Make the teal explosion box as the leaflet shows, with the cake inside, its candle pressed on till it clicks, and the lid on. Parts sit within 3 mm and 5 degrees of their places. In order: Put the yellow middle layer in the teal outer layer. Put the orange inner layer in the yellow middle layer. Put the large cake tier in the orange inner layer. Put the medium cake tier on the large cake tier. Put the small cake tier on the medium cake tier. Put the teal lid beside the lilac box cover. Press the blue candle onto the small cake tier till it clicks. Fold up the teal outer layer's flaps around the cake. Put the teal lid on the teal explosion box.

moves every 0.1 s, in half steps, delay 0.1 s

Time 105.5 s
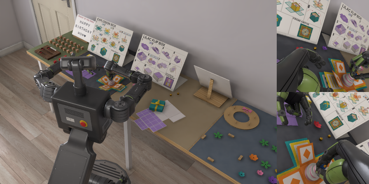C539 R445821684499600507501493600001t517537623i523550624m506556623r490543556l478542551e508775609 L416821705573542446440500420068t512498625i521415626m504415627r490460566l479461559e335794644

Rt500517494i498495498m499492498 Lt497519496i500489499m500489500
Lt497516496i500489499m500489500
Rt500519493i498494497m500491497 Lt498513496i501489498m500489499
Rt500518493 Lt499511496i501489498m500489499
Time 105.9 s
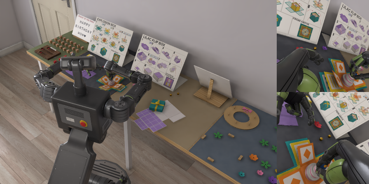C539 R445821683499600507501493600001t517537623i522550624m505556624r490543556l478542551e508775609 L416821705573542446440500420096t509516621i521402625m504403627r490460566l479461559e335794644

Rt500517494i499495498 Li500491498m500489498
Rt499514495i499496499m499492497 Li500494499m500489498
Rm499492497 Li500495499m500489498
Li500496499m500491498
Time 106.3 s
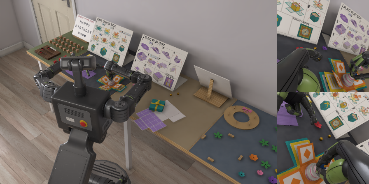C539 R445821683499600507501493600001t517537623i522550624m506556624r490543556l478542551e508775609 L416821705573542446440500420096t509523618i522392623m504389625r490460566l479461559e335794644

Rt499512496i500497499m500493498 Li500495499
Rm500493497 Li500495498
Ri500498499 Li501495498
L504500501i501495498
